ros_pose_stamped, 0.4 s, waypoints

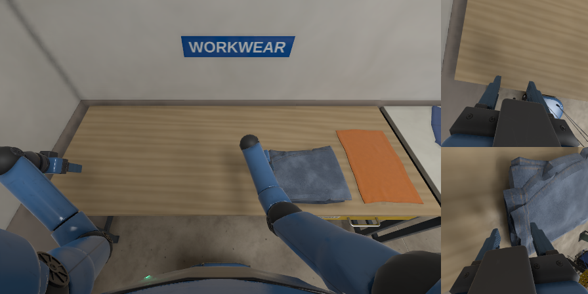R 567 -207 911, 2 -42 -91, 0 -91 42, 66. L 462 552 1100, 41 0 -91, 0 -100 0, 57. Base. Head 0 55. Camera 103 0 1750, 57 0 -82, 0 -100 0
right_pose: {position: {x: 0.5668, y: -0.2065, z: 0.9114}, orientation: {x: 0.976, y: 0.000, z: 0.008, w: 0.216}}
right_gripper: {position: 0.0656}
left_pose: {position: {x: 0.4623, y: 0.5517, z: 1.1000}, orientation: {x: -0.978, y: -0.002, z: -0.208, w: 0.001}}
left_gripper: {position: 0.0568}
base: {forward: 0.0000, left: 0.0000, turn_left: 0.000}
head: {pan: 0.000, tilt: 0.958}

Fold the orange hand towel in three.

right_pose: {position: {x: 0.5649, y: -0.1836, z: 0.9470}, orientation: {x: 0.982, y: 0.006, z: 0.022, w: 0.185}}
left_pose: {position: {x: 0.4625, y: 0.5516, z: 1.1000}, orientation: {x: -0.978, y: -0.002, z: -0.208, w: 0.001}}
base: {forward: 0.0000, left: 0.0001, turn_left: 0.000}
head: {pan: 0.002, tilt: 0.959}
